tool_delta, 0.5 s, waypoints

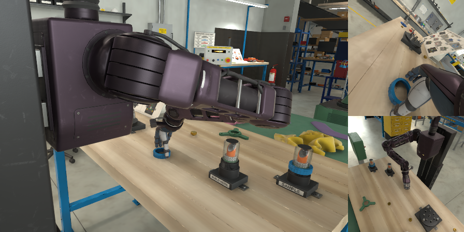R -27 357 785, 0 100 0, -39 0 92, 75, tips 13 -4 105, 17 83 105, 3 83 105, -11 83 102, -23 81 89. Base. Camera 380, 1 29 96, 100 -4 0

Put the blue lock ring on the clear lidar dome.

R502499507500500500468t500510500i500489500m500488501r500486500l500490502 B500500500
